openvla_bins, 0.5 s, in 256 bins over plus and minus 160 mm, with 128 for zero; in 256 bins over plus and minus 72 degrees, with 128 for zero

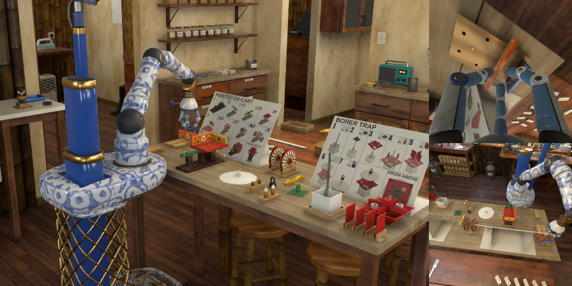R -131 -86 2639, -1 96 28, 71 -19 68, 30, tips 0 -23 146, 20 12 147, -20 12 147. Base. Camera 751, 1 -96 -28

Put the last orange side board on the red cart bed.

129 149 134 128 128 127 53 128 128 128 128 128 128 128 128 128 128 128 128
